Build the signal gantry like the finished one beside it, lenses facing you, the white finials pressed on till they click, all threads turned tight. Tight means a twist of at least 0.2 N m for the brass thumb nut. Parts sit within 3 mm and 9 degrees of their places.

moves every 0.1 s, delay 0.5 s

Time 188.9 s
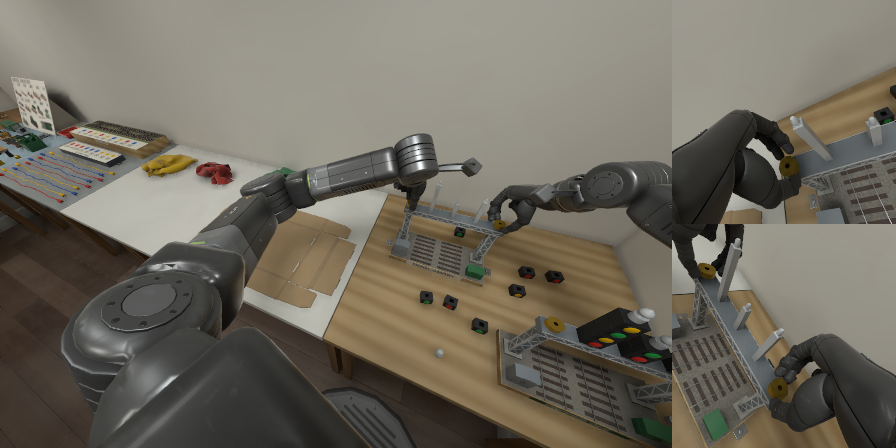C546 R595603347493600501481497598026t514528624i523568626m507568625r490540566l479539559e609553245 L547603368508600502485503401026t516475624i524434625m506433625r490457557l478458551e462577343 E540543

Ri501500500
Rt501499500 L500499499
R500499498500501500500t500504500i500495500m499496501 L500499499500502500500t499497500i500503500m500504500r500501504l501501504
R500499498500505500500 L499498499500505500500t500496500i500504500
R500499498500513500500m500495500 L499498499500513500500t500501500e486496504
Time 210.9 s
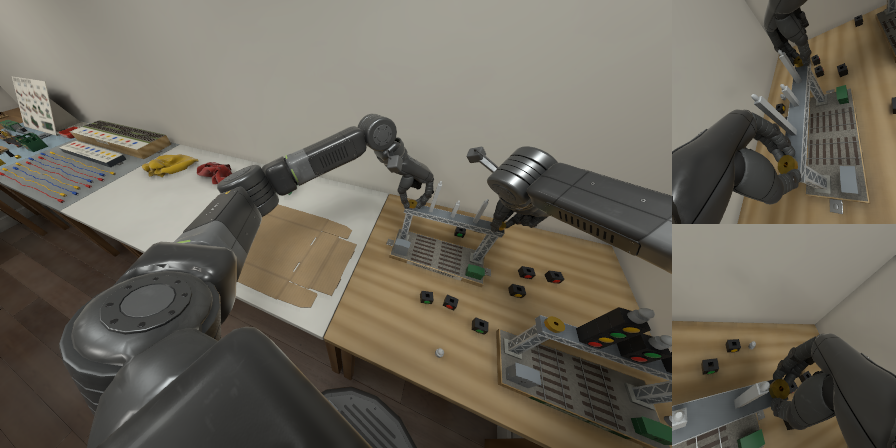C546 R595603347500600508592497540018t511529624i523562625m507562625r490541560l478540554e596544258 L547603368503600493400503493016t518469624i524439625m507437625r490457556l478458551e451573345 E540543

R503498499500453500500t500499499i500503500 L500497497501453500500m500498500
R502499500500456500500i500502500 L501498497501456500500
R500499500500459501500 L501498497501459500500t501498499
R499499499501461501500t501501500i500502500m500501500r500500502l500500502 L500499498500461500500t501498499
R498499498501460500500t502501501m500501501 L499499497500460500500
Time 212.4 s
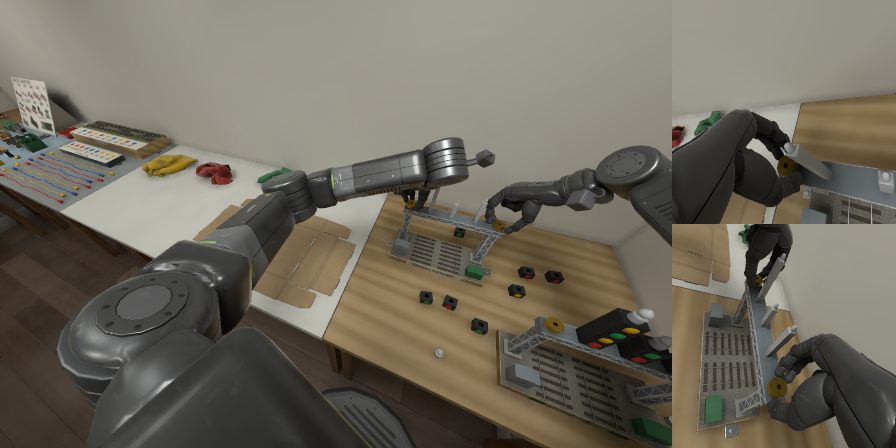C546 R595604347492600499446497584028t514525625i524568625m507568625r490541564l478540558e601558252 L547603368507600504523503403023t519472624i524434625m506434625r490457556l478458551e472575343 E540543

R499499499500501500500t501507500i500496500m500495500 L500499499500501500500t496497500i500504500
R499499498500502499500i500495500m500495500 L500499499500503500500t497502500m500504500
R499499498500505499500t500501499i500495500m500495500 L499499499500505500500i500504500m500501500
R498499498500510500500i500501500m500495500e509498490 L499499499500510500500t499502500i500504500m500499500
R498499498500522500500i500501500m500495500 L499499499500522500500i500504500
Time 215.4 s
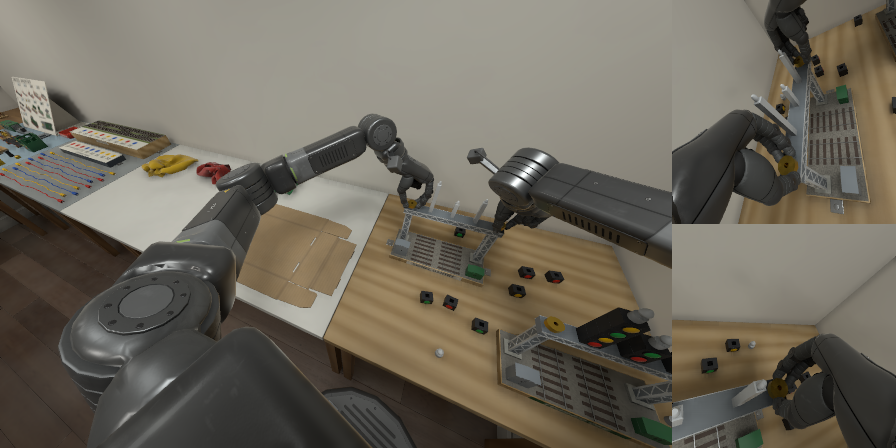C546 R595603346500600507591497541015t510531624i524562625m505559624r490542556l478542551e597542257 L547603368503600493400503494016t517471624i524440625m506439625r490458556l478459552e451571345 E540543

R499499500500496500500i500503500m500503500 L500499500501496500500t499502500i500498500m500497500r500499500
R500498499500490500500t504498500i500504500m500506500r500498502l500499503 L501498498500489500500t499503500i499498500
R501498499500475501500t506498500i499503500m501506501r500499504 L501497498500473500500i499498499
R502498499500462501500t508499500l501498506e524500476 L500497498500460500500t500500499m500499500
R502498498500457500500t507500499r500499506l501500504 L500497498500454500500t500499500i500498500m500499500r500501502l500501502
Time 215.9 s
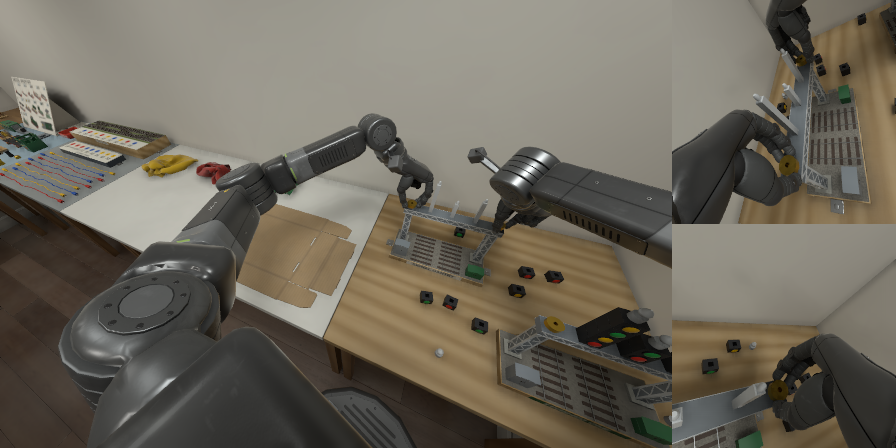C546 R595603346500600508590497543019t508527624i524562625m505560625r489542556l478542551e597542257 L547603368503600493400503491021t517473625i524438625m506437625r490459556l478459552e450571345 E540543

R502498499501456500500i500501500 L500498498500453499500t499499500i500498501m500498500r500502506l501503503
R501499500500458501500t501501500r500499505l500500502 L500499498501455499500l501501505
R501499500500460501500t498501501r500500502 L500500498500457500500i500499500
R499499499501461500500r500500502 L500499497500458500500r500500502l500500503
R499500498501461500500t497502500l501500501 L500499497500458500500r500500502
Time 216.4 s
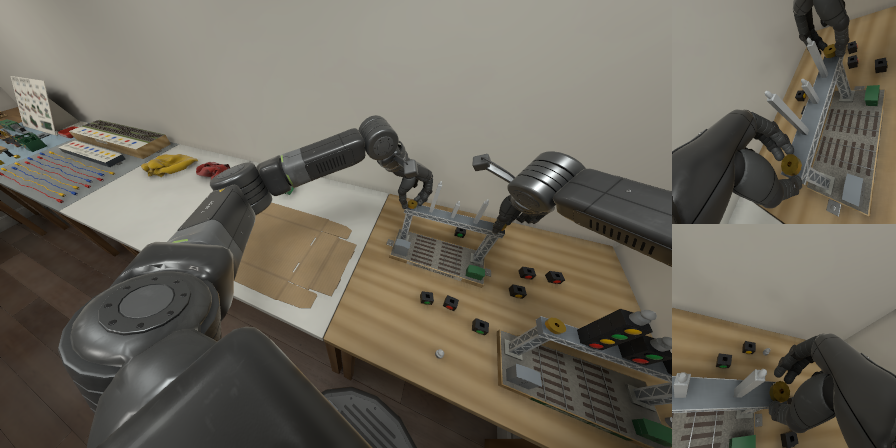C546 R595603346497600506572498569029t514524624i524567625m506568625r490541559l478540554e603542250 L547603368505600495409502458026t516476624i523435625m506434625r490458556l478459552e447571344 E540543

R499500498501461500500 L500499497500458501500r500500502l500500502e540502498
R500500499500461500500 L501500498500458501500r500500502
R500499499500469500500l500499501 L501500499500467501500r500500502
R500499499500483500500 L500500499500483501500
Ll500500501
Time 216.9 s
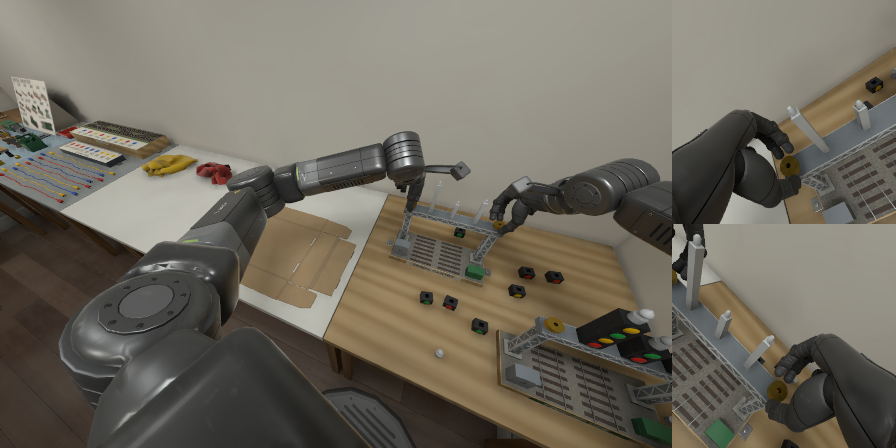C546 R595603347493600503507498600029t516524625i524568625m506568625r490540565l478540558e609549243 L547603368508600500465503406028t516475624i524432625m506432625r490460563l479461557e456573345 E540543

R499498498 Lt500499500
Rt501500500
hold
hold
hold
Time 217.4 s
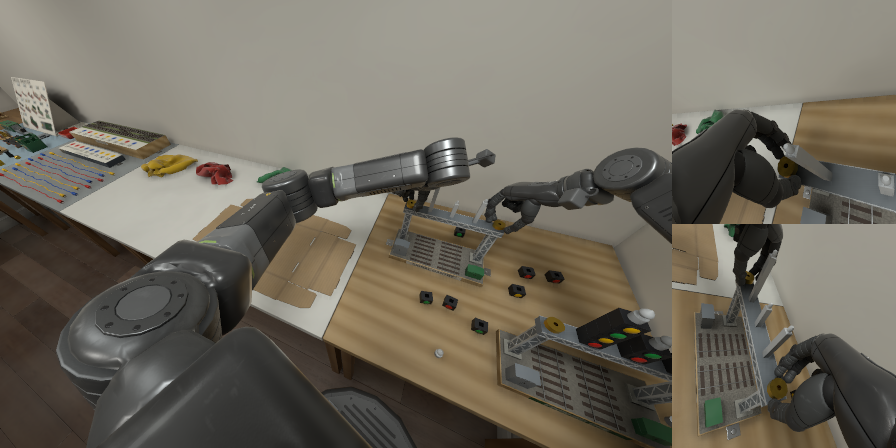C546 R595603346492600499454497589027t515526624i524568625m506568625r490540566l478539559e603557250 L547603368506600505524503403028t515475624i524432625m506432625r490460566l478461559e472575343 E540543

L500499498500501500500t500495500i500505500m500504500
L500499498500502500500
L499499499500505500500t500497500i500505500m500504500
L499498500500509500500t500500499i500505500m500504500
L499498500500520500500i500505500m500505500
L499498499500531500500i500505500m500505500e469495505
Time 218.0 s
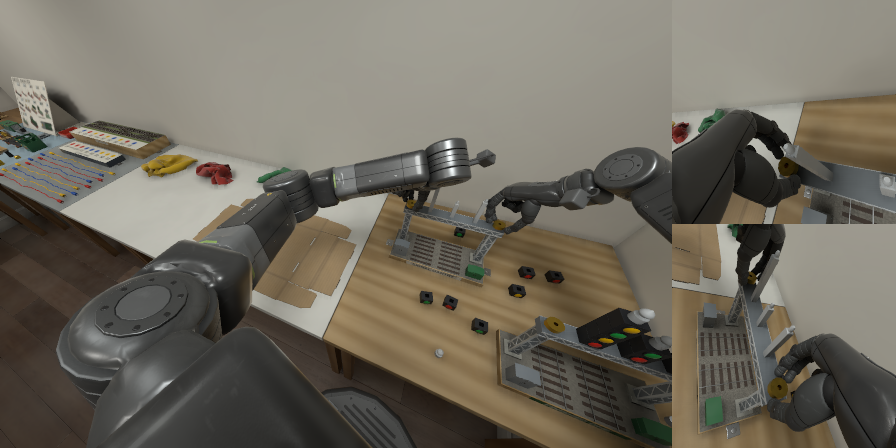C546 R595603346493600499453498588027t515526624i524568625m506568625r490540566l478539559e604557250 L547603368506600505524504403027t515474625i524432625m506432625r490460566l478461560e473574343 E540543

L499498499500538500500t500493499i500502499m500501499
L499498499499539499500t500484497i499505498m500503498r500500498l501500498
L500498499499540499500t501477493i498510496m500506496r500500497
L501498500500539499500t501478493i498512496m500507497l501500497
L501498501501540500500t501478493i498514495m500509497r500500497
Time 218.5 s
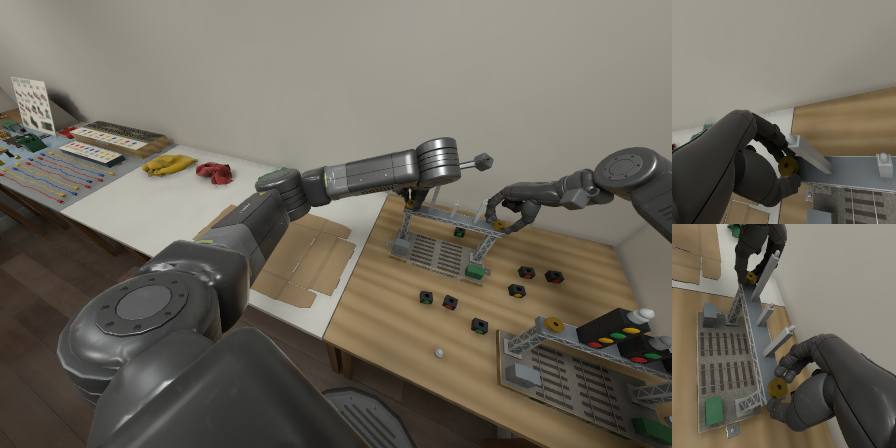C546 R595603346493600499453498588027t515526624i524568625m506568625r490540566l478539559e603557250 L546603368506600504503503400020t516474624i524439626m506438625r490460566l478461560e469574343 E540543

L501498501500540500500r500500497l501500498
L502498500500539499500m499508497r500500497l501500498e490494500
L501498499500539499500r500500497l500500498
L501499499500540499500
L500499499500538500500r500499497l500500498
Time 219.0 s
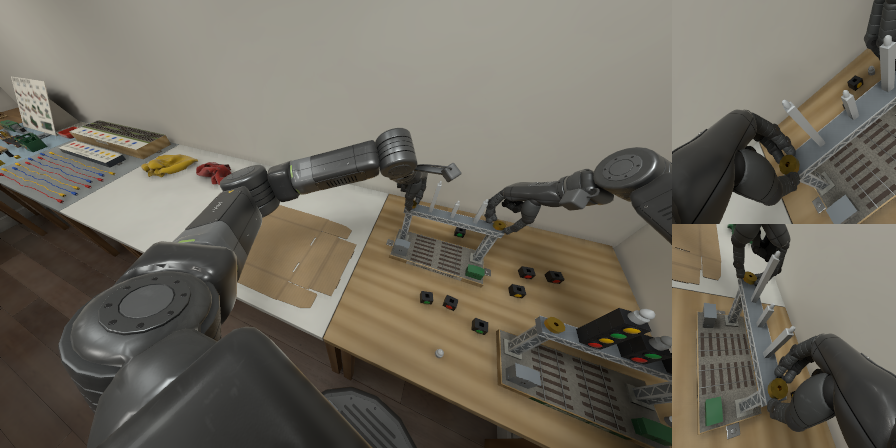C546 R595603347493600499453498588028t515526624i524568625m506568625r490540566l478539559e604557250 L547603368507600498439503421017t515471624i524438626m506439624r490460563l479461557e452572345 E540543

L500499499500524500500
hold
L500499498500502500500t495481494i497512496m501504498r499499499l500499498
Lt495479492i496513495m501505497
Lr500499499
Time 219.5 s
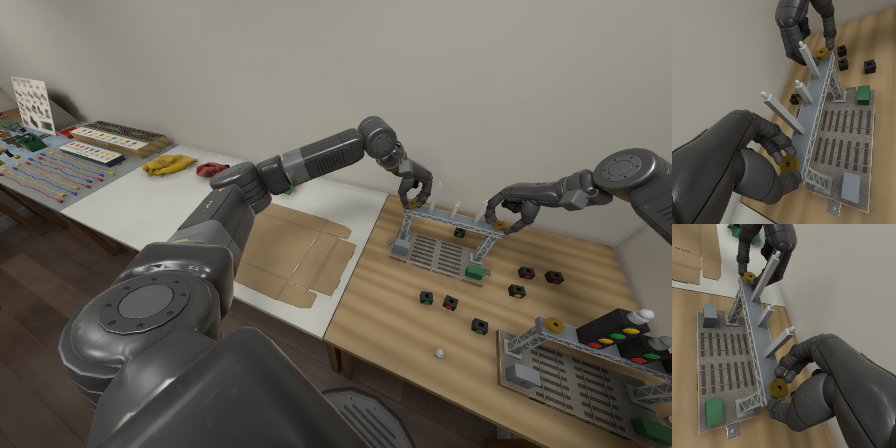C546 R595604347493600499453498588028t515526624i524568625m506568625r490540566l478539559e604557250 L547603368505600494402503479015t519470624i525439626m505441624r490460559l479460554e448571345 E540543

Lt498489497i498507498m500503499
L500499499501499500500t501500500i501501500m500501500r500501500l500501501
L500499499501498500500t501501500i501500500m499500500
L500499498500498500500t500502500i501499500m500499500
L500499498500497500500t499502500i500498500m500498500
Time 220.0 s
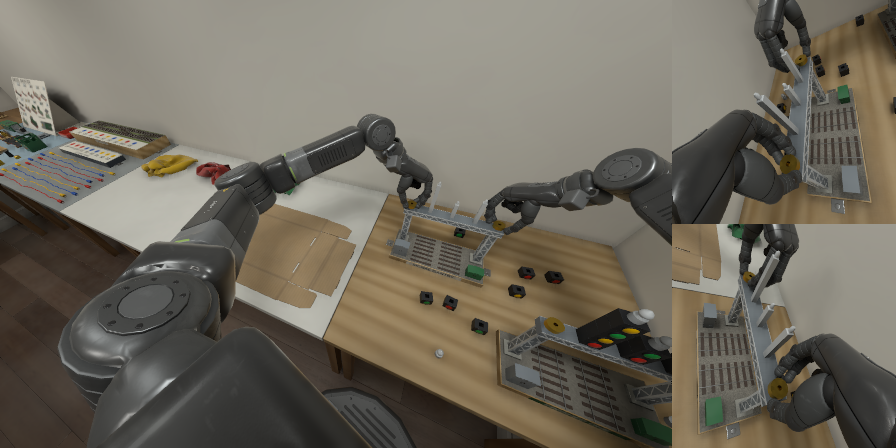C546 R595604347493600499453498588028t515526624i524568625m506568625r490540566l478539559e604557250 L547603368504600493400503493015t519470624i524439626m506440624r490459557l478460551e450571345 E540543

L500499499500496500500t500502500i500497500m500497500
L500498499500486500500t498504500i499494499m500493500r500500502l501500503
L501497499500470500500t497502500i499496499m501493500r500499505
L500497498500458500500t496500500m501496501r500500505l501501503
L500497498500454500500i499500500l500500504
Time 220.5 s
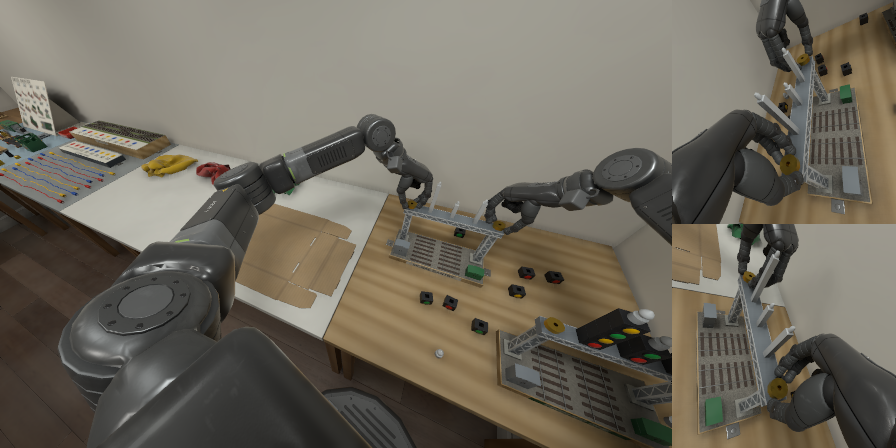C546 R595604347493600499453498588028t515526624i524568625m506568625r490540566l478539559e604557250 L547603368504600493400503491019t520473624i525437626m505439625r490460557l478460552e449571345 E540543

L500498498500452500500r500500502
L500499498500453500500r500500502l500499503
L500499497500452500500r500500502l501500502e531503502
L500499497500452500500r500500502
L501499497500452501500r500500502
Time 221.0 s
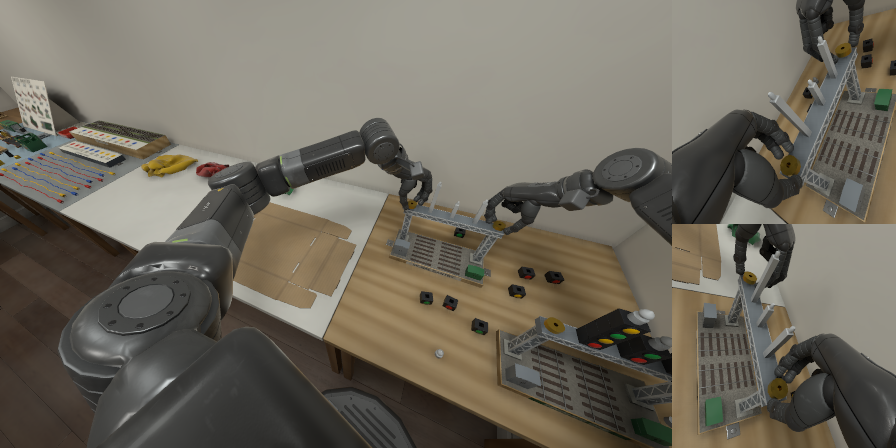C546 R595603347493600499453498588028t515526624i524568625m506568625r490540566l478539559e604557250 L547603368506600495415503448028t516475624i524432625m506432625r490459562l479461556e447570344 E540543

L501500498500452501500
L501500498500462501500
L500500498500479501500
hold
hold
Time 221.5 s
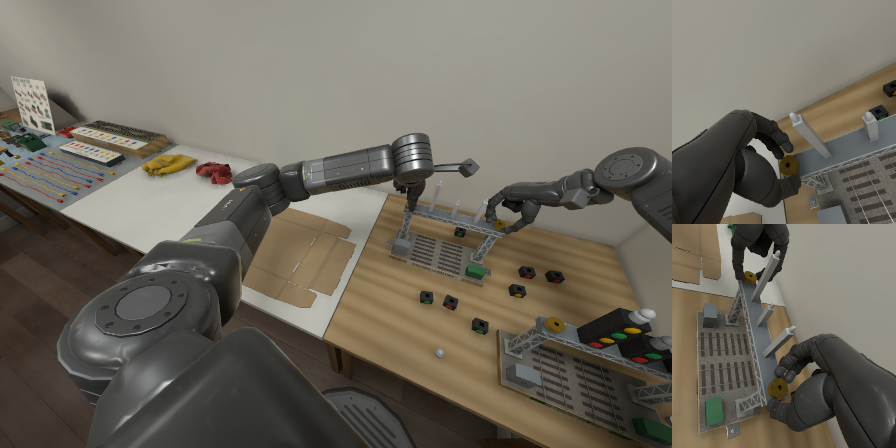C546 R595603346493600499453498588028t515526624i524568625m506568625r490540566l478539559e604557250 L547603368509600501481503402027t515475624i524432625m506432626r490460565l479461559e458572345 E540543

hold
L500499499500502500500t500497500i500502500m500503500
L500499499500503500500t500495500i500504500m500505500
L500499499500504500500t499495500i500504500m500506500e496496502
L499499499500508501500t499500500i500504500m500506500
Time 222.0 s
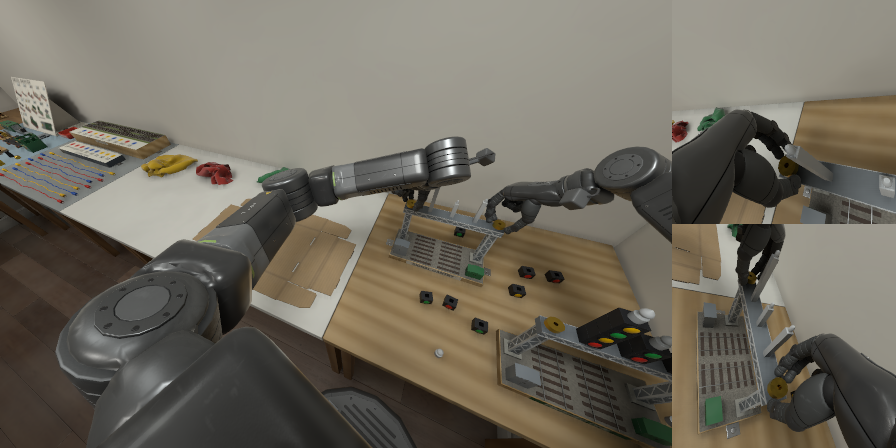C546 R595603346493600499453498588028t515526624i524568625m506568625r490540566l478539559e604557250 L546603368506600505524503403027t515475624i524432625m506432626r490460566l479461560e472574343 E540543

L499499499500520501500i500504500m500501499
L499499499500532500500i500504500
L499499499500538499500i500505500
L500498499500539499500t501490498i499502499m500505499r500500499
L500498500500540500500t502482495i499506497m500509497r500500497l500500498e467494501
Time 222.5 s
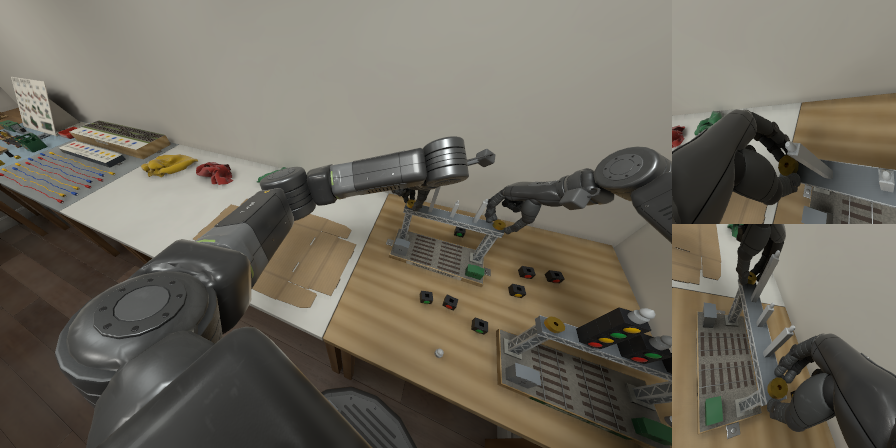C546 R595603346493600499453498588028t515526624i524568625m506568625r490540566l478539559e604557250 L547603368506600504520503402021t515472625i524436625m506436626r490460566l479461560e471573343 E540543

L500498500500540500500t502476492i498510496m500511496
L501497500500539499500r500500497l501500497
L502497500500540499500t498478493i498512496m500508497r500500497
L502497499500540499500t497479493l501499497
L502498498500540499500m500506498r500500497
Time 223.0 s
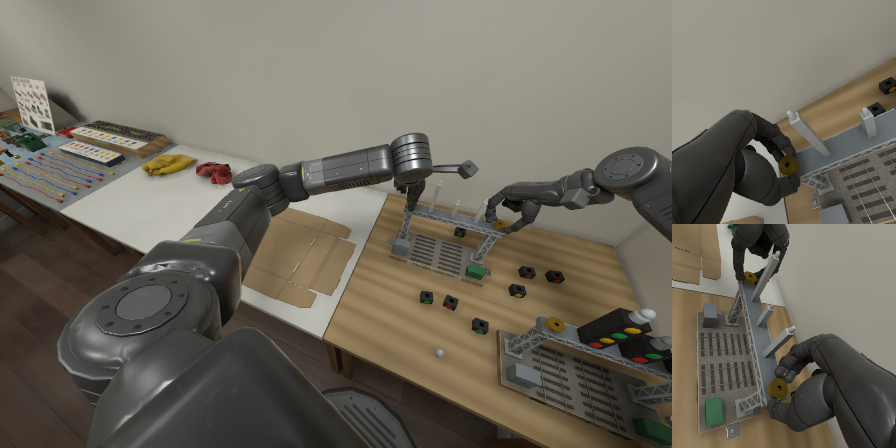C546 R595603346493600499453498588028t515526624i524568625m506568625r490540566l478539559e604557250 L547603368507600500463503407019t515472625i524438626m506439625r490460565l479461559e457572345 E540543

L501498498500540499500
L501499497500537500500t493479493r500499497l500500498
Rt499500500 L501499496500525500500t490479493m500504498l500500498
L501499496500511499500
Lt488479493r499499498l500499498
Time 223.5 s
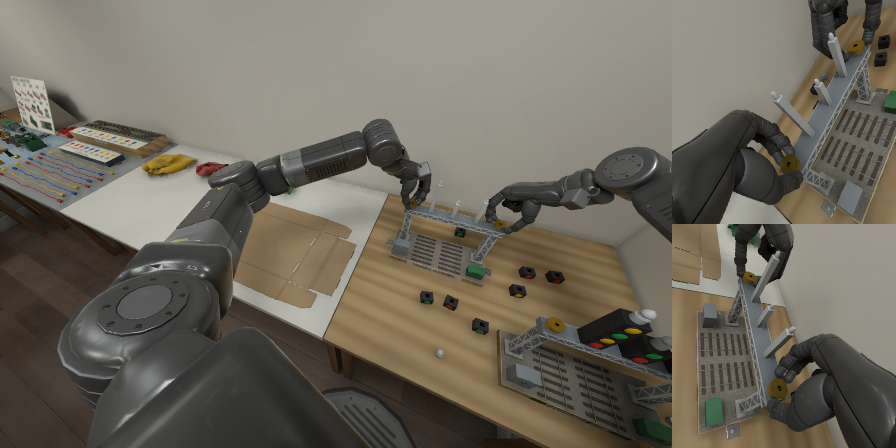C546 R595603346493600499453498588028t515526624i524568625m506568625r490540566l478539559e604557250 L547603368505600495412502453016t521471624i524438625m506442624r490460561l479460555e447570344 E540543

hold
L500499496501501501500t487479492
Lt486479492r500498499l500499499
hold
R500493498t500498500i500502500m500502500 Lt494489497i499506498m500502499r500499500
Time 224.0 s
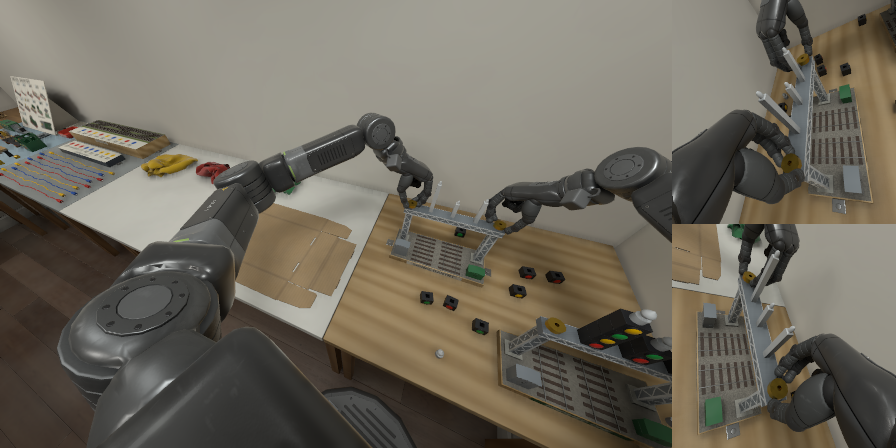C546 R595603346493600499453498588028t515525624i524568625m506568625r490540566l478539559e604557249 L547603368504600493400504493014t522470624i524438625m505444624r490459558l479460552e450570344 E540543

R500483498 L501498496t501500500i500501500m500501500r500501500l500501501
R501470498i500501500e499483500 Lt501501500i500499500m500499500
R501460497e499477500 Lt501501500i500499500m500498500r500501500
R509463490 L500492496t500501500i500498500m500497500
R522477479 L500481496t500502500i500497500m500497500e503490502
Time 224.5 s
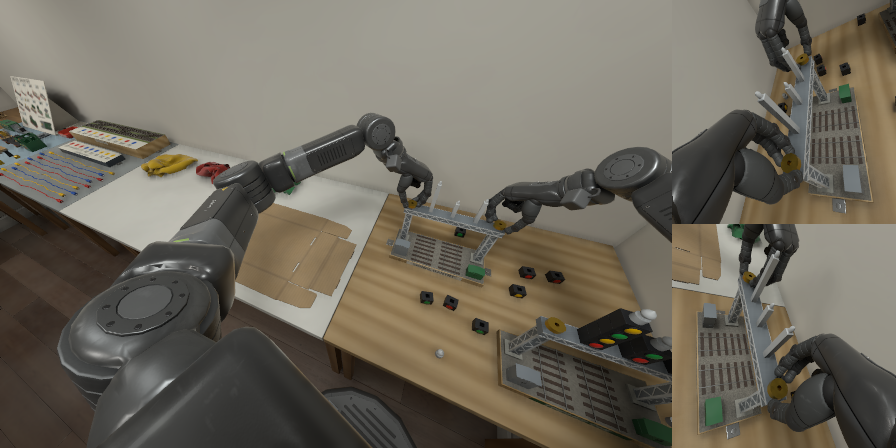C546 R595603346493600499453498588028t515525624i524568625m506568625r490540566l478539559e604557249 L547603368504600493400503493015t520470624i524437625m505443624r490457556l478458551e450570345 E540543

R534497470 L500467497500497501500t497508500i500492500m501488500r500500503l501500502
R538513467 L500455498500491501500t495512500i500487500m501482501r500501503l501502503
R535524469 L500448497501487502500t495511500m501484501r500501507l501501505
R530523473 L501442494501485502500t496506500i500493500
R521516480 L506448482501484501500l500500502
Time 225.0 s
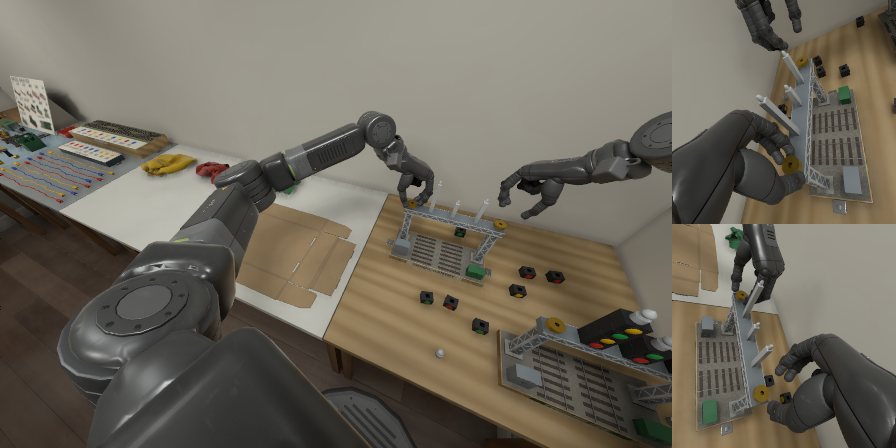C546 R597588344493600499453498588031t514524624i524570625m506570626r490540566l478539559e605549249 L547601368504600493400504494021t522473625i524435626m505440625r490458556l478459551e450570345 E540543

R510507489 L512463466501484501500r500500502l500500502
R502501496 L516488454501484501500r500500502e514488501
L517512451501484501500t499500500r500500502
L516531454500484501500l501500501
L514541459500484501500
